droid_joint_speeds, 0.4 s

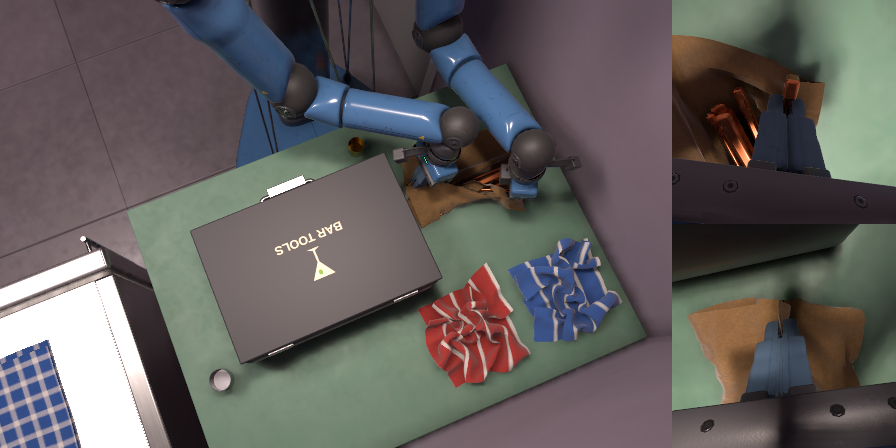R joints -54 18 80 -13 -108 -40, 373 107 37, 8 -25 -97, -100 -1 -8, 2. L joints 7 4 103 -6 -100 -127, 475 290 51, 11 12 -99, 88 -47 4, 5. Torso joints 688. Base. Camera 674 -210 1339, -21 8 -97, 37 93 0

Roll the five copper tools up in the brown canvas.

[0.00, 0.00, 0.01, 0.00, 0.00, 0.00, 1.00, 0.00, 0.00, 0.01, 0.00, 0.00, 0.00, 1.00, -0.001, 0.000, 0.000, 0.000]
